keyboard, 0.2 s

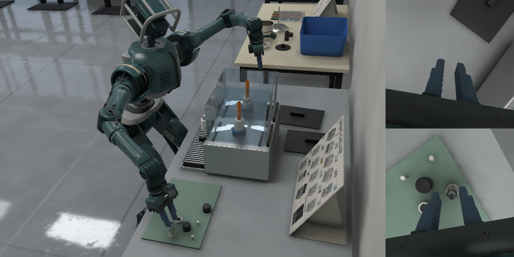R -150 1074 1063, 24 95 -18, -59 -1 -81, 29. L 273 915 1933, 13 99 -4, -3 -3 -100, 18. Base. Camera 1158, -4 55 84, 100 7 0

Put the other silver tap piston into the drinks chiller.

R> f10
